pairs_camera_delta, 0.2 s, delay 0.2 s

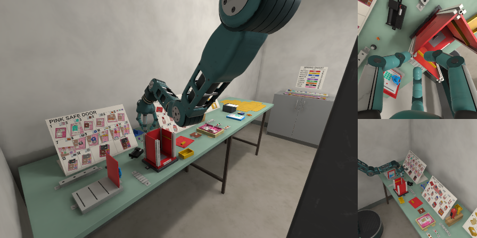R -171 50 865, -4 92 39, 88 22 -43, 29, tips 0 -23 152, 20 11 152, -20 11 152. Base. Camera 559, 1 -94 -35

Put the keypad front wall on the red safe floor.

position x=-69 y=+38 z=-90 rotation rx=+0.0 ry=-36.5 rz=-16.3 grip=+1 thumb thumb_x=+0 thumb_y=+0 thumb_z=+0 index index_x=+0 index_y=+0 index_z=+0 middle middle_x=-1 middle_y=+0 middle_z=+0 | base forward=+0 left=+0 turn_left=+0.0
